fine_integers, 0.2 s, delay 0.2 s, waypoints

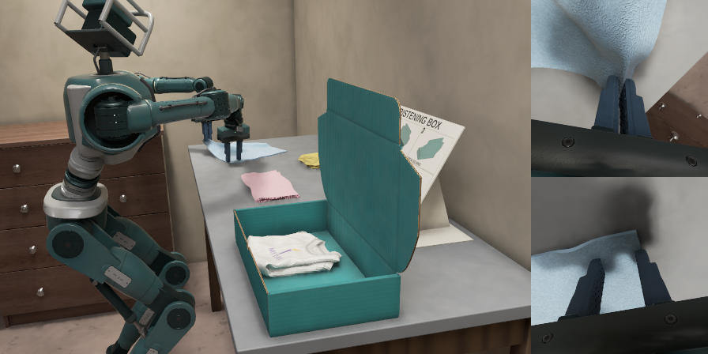R 421 213 16, -4 14 -99, -95 -31 0, 34. L 350 391 59, 0 1 -100, -94 -35 -1, 4. Base. Camera 152 -1611 497, 20 94 -29, 97 -22 -4
42081,21302,1643,-24664,17915,1771,3368,35033,39081,5920,-25736,17877,-4,437,0,0,0

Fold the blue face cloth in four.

42039,21392,1242,-24673,17908,1786,1813,35061,39095,5901,-25709,17920,-1,0,-3,-103,1
